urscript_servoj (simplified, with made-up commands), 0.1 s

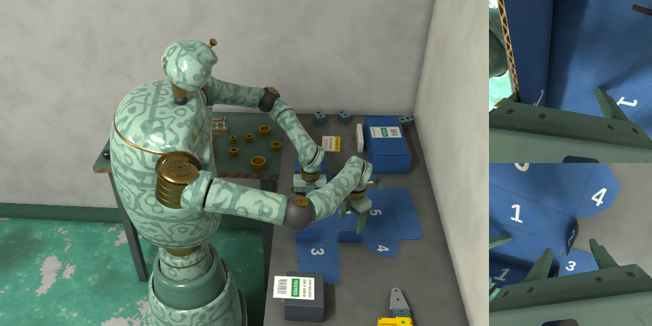R joints 83 14 -88 66 108 -100 52, 563 -87 94, 0 -1 -100, 50 -86 0, 70. L joints 73 27 -93 92 96 -84 -3, 450 79 17, -4 -14 -99, 100 -7 -3, 100. Torso joints 322. Base. Camera 260 -1200 1222, -2 79 -61, 100 -2 -5
right: servoj([1.4491, 0.2522, -1.5402, 1.1444, 1.8932, -1.7397, 0.9094])
right: rq_move(92)
left: servoj([1.2679, 0.4679, -1.6180, 1.6006, 1.6838, -1.4636, -0.0585])
left: rq_move(23)
set_torso([0.322])
set_base([0.000, 0.000, 0.0000])

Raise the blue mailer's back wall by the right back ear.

right: servoj([1.4497, 0.2245, -1.5629, 1.0622, 1.8943, -1.6991, 1.2081])
right: rq_move(104)
left: servoj([1.2474, 0.4410, -1.6191, 1.5197, 1.7492, -1.4718, -0.1249])
left: rq_move(22)
set_torso([0.321])
set_base([0.000, 0.000, 0.0002])
